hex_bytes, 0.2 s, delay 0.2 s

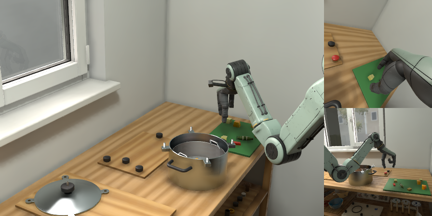R 269 729 1754, 0 100 -2, -4 2 100, 36, tips 19 18 149, 19 94 150, 8 52 89, -13 48 79. Base. Camera 1662, 1 37 93, 100 -2 0

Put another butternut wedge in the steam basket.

6F2A8A8DB7EF810950AF5800800800800800800800800800800800800800800800
